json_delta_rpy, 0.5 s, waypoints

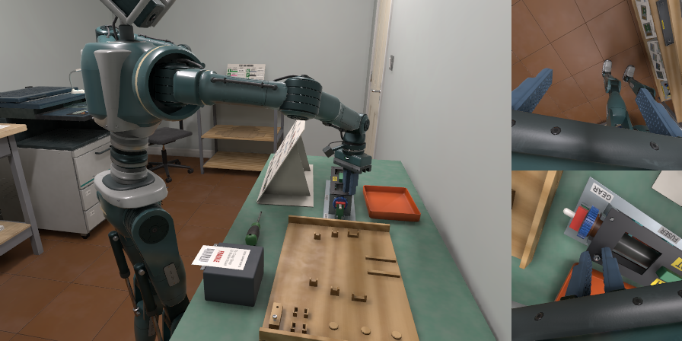R 506 -434 89, 0 0 -100, 14 99 0, 15. L 367 328 270, 0 0 -100, 0 -100 0, 110. Base. Camera -343 -1042 532, 58 73 -35, 78 -62 -1

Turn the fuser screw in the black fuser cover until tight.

{"right": {"position": {"x": 0.1, "y": 0.4, "z": 0.5}, "rotation": {"roll": 0.0, "pitch": 0.0, "yaw": -5.7}, "grip": 0.00}, "left": {"position": {"x": 0.0, "y": 0.4, "z": 0.4}}, "base": {"forward": 0.3, "left": 0.3, "turn_left": 0.0}}
